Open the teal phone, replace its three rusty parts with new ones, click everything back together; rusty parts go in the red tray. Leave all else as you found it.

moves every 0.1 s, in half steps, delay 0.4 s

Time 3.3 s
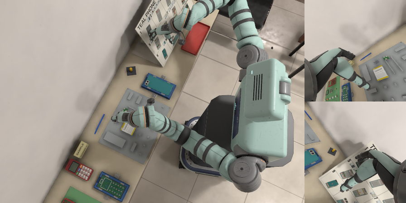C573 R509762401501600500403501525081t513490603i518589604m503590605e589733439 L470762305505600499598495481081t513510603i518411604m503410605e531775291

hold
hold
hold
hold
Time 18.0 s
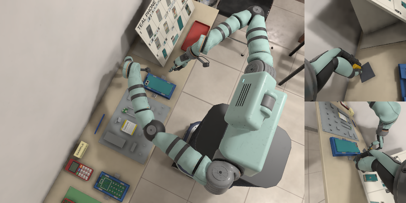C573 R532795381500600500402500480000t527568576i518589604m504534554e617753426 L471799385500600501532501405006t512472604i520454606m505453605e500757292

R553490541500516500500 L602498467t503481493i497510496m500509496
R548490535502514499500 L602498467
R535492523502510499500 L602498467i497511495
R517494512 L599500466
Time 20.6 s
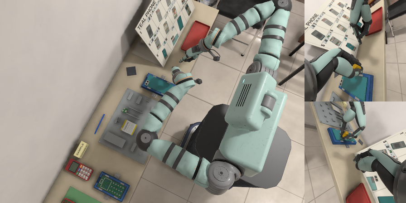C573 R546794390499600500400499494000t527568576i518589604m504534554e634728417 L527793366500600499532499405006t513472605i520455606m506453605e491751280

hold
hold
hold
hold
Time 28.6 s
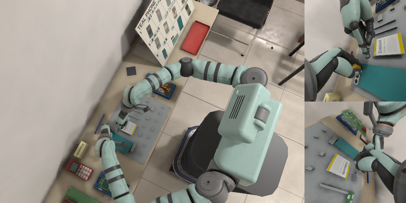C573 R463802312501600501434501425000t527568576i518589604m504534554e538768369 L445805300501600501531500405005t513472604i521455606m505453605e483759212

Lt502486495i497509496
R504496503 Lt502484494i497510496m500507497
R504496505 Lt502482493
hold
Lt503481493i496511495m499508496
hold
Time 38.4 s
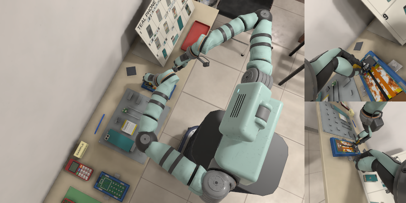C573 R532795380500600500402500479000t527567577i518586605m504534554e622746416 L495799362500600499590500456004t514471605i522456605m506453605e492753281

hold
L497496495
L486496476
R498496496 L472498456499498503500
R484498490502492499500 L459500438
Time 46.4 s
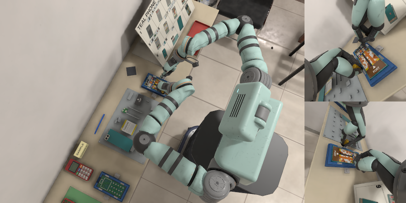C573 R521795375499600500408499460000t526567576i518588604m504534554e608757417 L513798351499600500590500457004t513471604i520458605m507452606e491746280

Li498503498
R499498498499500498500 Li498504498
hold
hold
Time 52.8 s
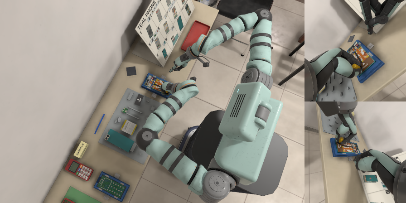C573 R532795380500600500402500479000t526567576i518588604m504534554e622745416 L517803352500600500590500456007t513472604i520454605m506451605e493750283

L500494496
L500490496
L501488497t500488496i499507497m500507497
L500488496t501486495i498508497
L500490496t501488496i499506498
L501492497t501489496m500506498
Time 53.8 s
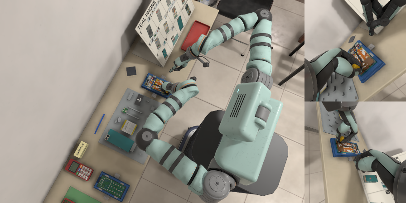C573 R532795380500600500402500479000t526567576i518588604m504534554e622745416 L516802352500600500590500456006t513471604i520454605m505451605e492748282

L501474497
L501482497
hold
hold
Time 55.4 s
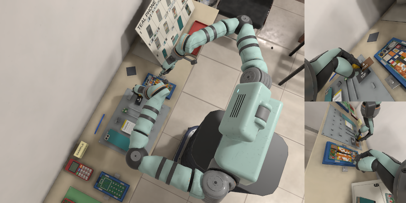C573 R515795376500600500412500452000t526567576i518588604m504534554e602759417 L480798347496600500591504458005t513471604i520455605m505451605e483751264

R426498480501464502500 L501520497
R430500478501464502500 Li499504499m500508497
R440502482501466502500 L504498498
R453506485501470502500
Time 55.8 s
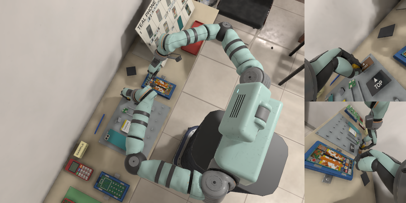C573 R498796372501600500429500429000t526567576i518588604m504534554e582764411 L468803344494600500591506459005t513470604i520455605m505451605e482755260

R468520489501482502500
R480532494
R490522498
hold
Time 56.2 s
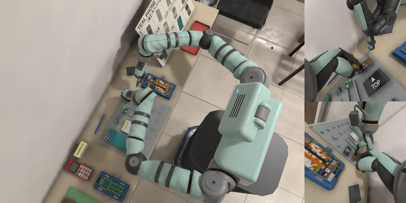C573 R482797368501600500452500412000t526567576i518588604m504534554e562765401 L468806344493600500591506459005t512470604i520454605m505451605e482757260

hold
hold
hold
hold
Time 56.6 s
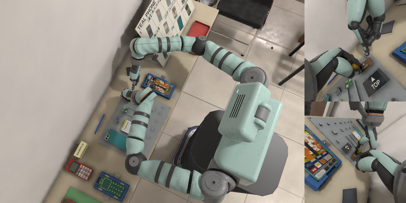C573 R477802367500600500459500409000t526567576i518588604m504534554e556766395 L468806345493600500591506459005t512470604i520455605m505451605e482757260

R502496499
hold
R502496499
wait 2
R495504485t500501500
R489512472
R488516466
R490516469
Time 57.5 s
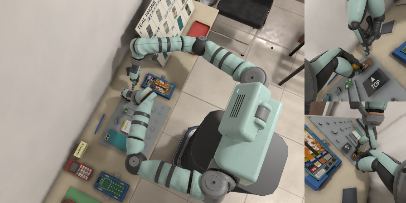C573 R477802367500600500459500409000t526567576i518588604m504534554e556766395 L468806345493600500591506459005t512470604i520455605m505451605e482757260

R493514481 Li499503498m500509495
R499512494
R503512501
R505514502
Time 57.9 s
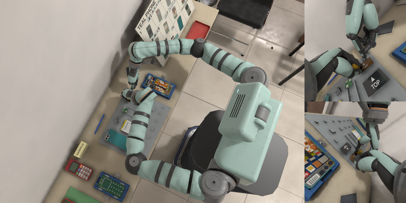C573 R475805363500600500459500409000t526568577i518588605m504534554e554768393 L468806345493600500591506459005t512470604i520455605m505451605e482757260

R506520504i500501500
R504526505i500499500 Li500504499
R502526504 Lt500487496i499505499m499510495
Ri501495502 Lt500486495i499506498m499512494
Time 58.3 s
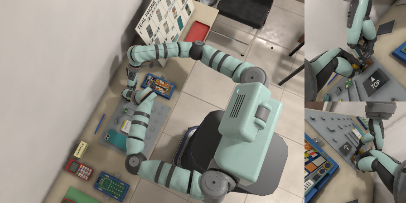C573 R473808361500600499459499409000t526568577i518589604m504534554e553769391 L468806344493600500591506459005t512471604i520454605m505451605e482757260

Lt500485495
Li499506498m500513494
Lt501488496i499504499m500510496
Lt500496499i500501500m501503499
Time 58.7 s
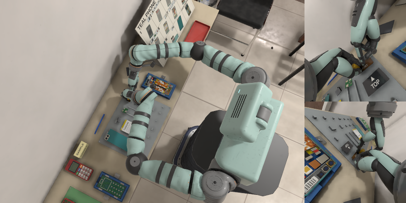C573 R474809362498600496459496409000t526568577i517596601m504534554e554771391 L468806344493600500591506459005t512470604i520454605m505450605e482757260

Lt500501500i500498500m501500500
Lt500502500i500497500m500499500
Lt500502500i500497500m500499499
Lt500502500i500497500m500498499
Lt500506500i500492500m500495499
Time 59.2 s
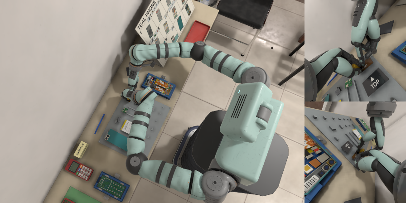C573 R474809362498600495459495409000t526568577i518596601m504534554e554771391 L468806345493600500591506459004t512470604i520456605m503450606e482757260

Lt501507500i501486500m501492499
Li500485500m501494500
Li500492500m501498500
Li500499501m501500501
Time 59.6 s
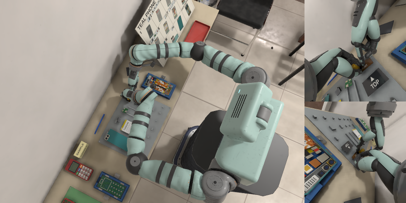C573 R474809362498600495459495409000t526568577i518596601m504534554e554771391 L468806345493600500591506459009t511472604i520453605m504447605e482757260

Lt500501501i500503501
hold
hold
L499498498
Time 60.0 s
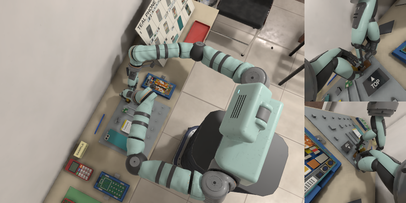C573 R474810361498600496459496409000t526568577i518600599m504534554e554771391 L468806344493600500591506459026t512479604i520439605m505441605e482757260

R503514501
hold
L498500501
hold
hold
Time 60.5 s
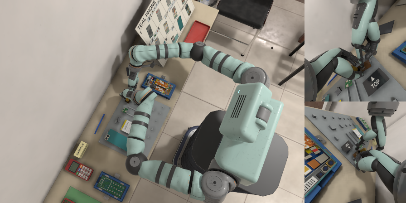C573 R474810361498600496459496409000t526568577i518601599m504534554e554771391 L468805344493600500591506459026t512480605i520442606m506441606e482757260

hold
L492496488
L488496479
L492496484
hold
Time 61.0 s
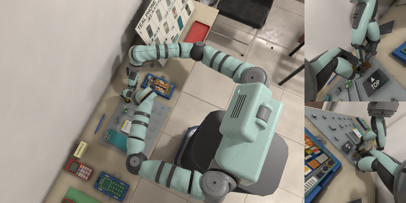C573 R474810361498600496459496409000t526568577i518601599m504534554e554771391 L468806345493600500591506459026t512480605i520442606m506441606e482757260

R503514501
hold
Lt501496500i500504500m500503500
Lt501494500i500506500m500506500
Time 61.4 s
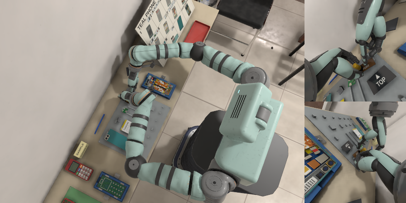C573 R474810361498600496459496409000t526568577i518601599m504534554e554771391 L466805342493600500591506459026t512480605i520442606m506441606e481757258

Lt500494500i500506500
Lt500494500i500506500m500506500
Lt500494500i500506500m500506500
Lt500494500i500507500m500506500
Lt500499499i500502499m500506499
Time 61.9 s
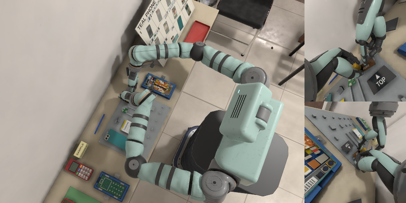C573 R474810361498600496459496409000t526568577i518601599m504534554e554771391 L466805342493600500591506459018t513476605i520446606m506445606e481757258

Lt500494498i499504498m500502498
Lt501487495i498507497m499505497
Lt502480493i498510497m499507496
hold
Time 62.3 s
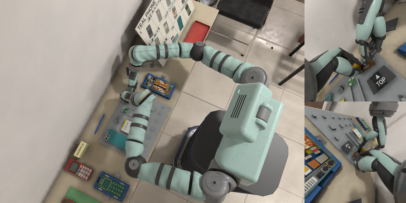C573 R474810361498600496459496409000t526568577i518601599m504534554e554771391 L466805342493600500591506459008t513472606i521451606m506451606e481757258

hold
Li497509496m500508496
Li497510496
hold
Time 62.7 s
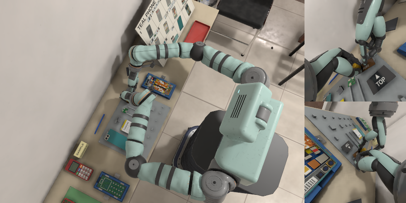C573 R474810361498600496459496409000t526568577i518601599m504534554e554771391 L466805342493600500591506459006t512470605i521452606m505452605e481757258

Lt503479492i498511496m499509496
L499494498t503478491
L500490500i497512495
L498484501t503477490m500510495
L500478500i496513495
L502474499
L502472499
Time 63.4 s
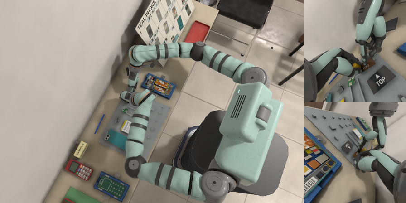C573 R474810361498600496459496409000t526568577i518601599m504534554e554771391 L466805342493600500591506459005t512469605i521452606m505452605e481757257

L501484497t503480492i497512495m499508496
Lt503483494i497510496m499506497
L499500498
hold
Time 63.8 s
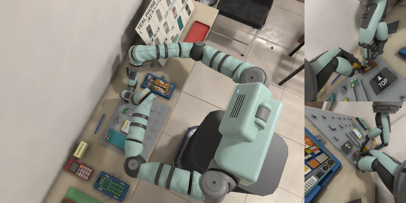C573 R474810361498600496459496409000t526568577i518601599m504534554e554771391 L466801342493600500591507459005t512470605i521452606m506452605e481755258

R503510501t500500499 L499496498t502483494i498510496
R502496499i500493504 L496486491
R501476497t500500499 L493474486t502484494m499505498
R504454503 L494468483t502485494
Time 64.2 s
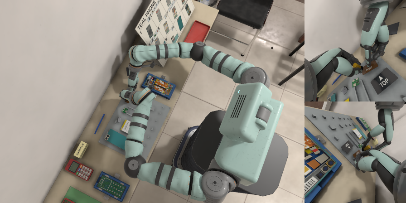C573 R474810361498600496459496409000t526568577i517601599m504534554e554771391 L466800342493600500591506459005t513470605i520452606m506452605e481754258

R508438507i500498501 L497468484i498509496
R511444510 L502480490
R510458511 L503492496
R505478506
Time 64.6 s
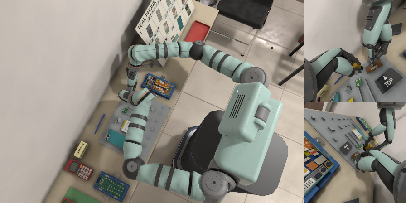C573 R474807361500600499459498409000t526568576i517595602m504534554e553770391 L465797340493600500591506459005t513470605i520452606m505452605e480753256

R501492502
hold
hold
hold
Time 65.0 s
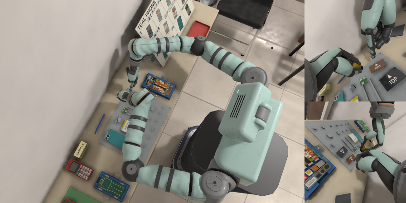C573 R475796364500600500459500409000t526568575i517594602m504534554e554764394 L465794339493600500591506459005t513469604i521451606m505452605e479750254

hold
R504498498 L504498498
L505498497
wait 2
L501496497
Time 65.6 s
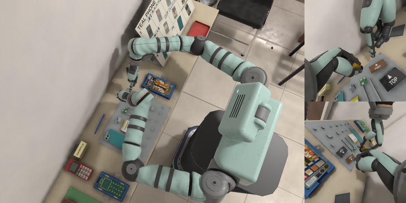C573 R475796364500600500459500409000t526568575i517594602m504534554e554763394 L465794339493600500591506459005t513469604i521451606m505452605e479750254

hold
Rt500499502
Rt500488514i499498501m500500501 Lt501486495i497510496
Rt495463528i497497501m501501504
Rt490434527i496496502m501501506
Rt488438515
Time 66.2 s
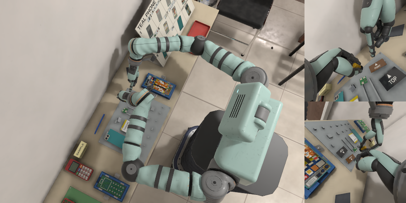C573 R475796364500600500459500409000t526568575i517594602m504534554e554764394 L465794338493600500591506459005t513469604i521451606m505452605e479750254

Rt490453501m500502505
hold
hold
hold
